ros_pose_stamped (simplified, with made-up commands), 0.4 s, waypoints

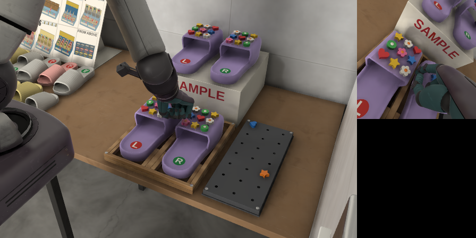R 428 -142 72, -14 -1 -99, 99 0 -14, 0, tips 33 78 94, 29 110 122, 6 40 64, -10 38 58, -22 38 54. Base. Camera -233 -516 656, 71 37 -59, 46 -89 0
pose: {position: {x: 0.4277, y: -0.1424, z: 0.0719}, orientation: {x: -0.705, y: -0.706, z: 0.052, w: 0.048}}
gripper: {position: 0.0000}
thumb: {thumb_x: 0.0325, thumb_y: 0.0778, thumb_z: 0.0941}
index: {index_x: 0.0290, index_y: 0.1097, index_z: 0.1216}
middle: {middle_x: 0.0056, middle_y: 0.0399, middle_z: 0.0640}
ring: {ring_x: -0.0097, ring_y: 0.0376, ring_z: 0.0583}
little: {little_x: -0.0221, little_y: 0.0375, little_z: 0.0545}
base: {forward: 0.0000, left: 0.0000, turn_left: 0.000}

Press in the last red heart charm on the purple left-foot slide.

pose: {position: {x: 0.3995, y: -0.1933, z: 0.2146}, orientation: {x: -0.793, y: -0.610, z: 0.002, w: 0.000}}
thumb: {thumb_x: 0.0325, thumb_y: 0.0778, thumb_z: 0.0940}
index: {index_x: 0.0283, index_y: 0.1091, index_z: 0.1216}
middle: {middle_x: 0.0057, middle_y: 0.0395, middle_z: 0.0640}
ring: {ring_x: -0.0097, ring_y: 0.0376, ring_z: 0.0582}
little: {little_x: -0.0218, little_y: 0.0377, little_z: 0.0549}
base: {forward: 0.0001, left: 0.0002, turn_left: 0.000}
